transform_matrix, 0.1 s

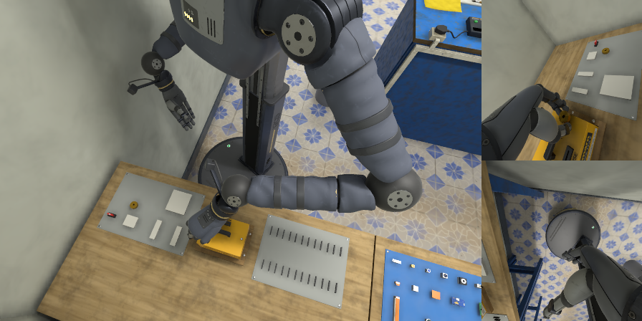R 175 -112 71, 9 92 -37, -8 -36 -93, 96, tips 15 -12 123, 21 106 124, 4 106 125, -13 107 122, -28 104 102. L 388 210 102, 0 -1 -100, -96 27 0, 20, tips 15 -27 124, 25 -62 127, 6 -63 126, -10 -42 56, -22 -42 51. Base. Camera 424 392 847, -31 -30 -90, -68 73 -1
right matrix: 0.992 -0.084 0.091 0.175 -0.116 -0.363 0.924 -0.112 -0.045 -0.928 -0.370 0.071; gripper: 0.096; thumb: 0.015 -0.012 0.123; index: 0.021 0.106 0.124; middle: 0.004 0.106 0.125; ring: -0.013 0.107 0.122; little: -0.028 0.104 0.102
left matrix: -0.266 -0.964 -0.005 0.388 -0.964 0.266 -0.006 0.210 0.007 0.003 -1.000 0.102; gripper: 0.020; thumb: 0.015 -0.027 0.124; index: 0.025 -0.062 0.127; middle: 0.006 -0.063 0.126; ring: -0.010 -0.042 0.056; little: -0.022 -0.042 0.051
base: 0.000 0.000 0.000

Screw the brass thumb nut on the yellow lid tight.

right matrix: 0.992 -0.084 0.092 0.175 -0.116 -0.363 0.925 -0.112 -0.045 -0.928 -0.370 0.071
left matrix: 0.258 -0.966 -0.003 0.391 -0.966 -0.258 -0.001 0.212 0.000 0.003 -1.000 0.102; gripper: 0.028; thumb: 0.015 -0.023 0.124; index: 0.024 -0.068 0.126; middle: 0.006 -0.067 0.125; ring: -0.010 -0.041 0.057; little: -0.022 -0.042 0.052
base: 0.000 0.000 -0.001
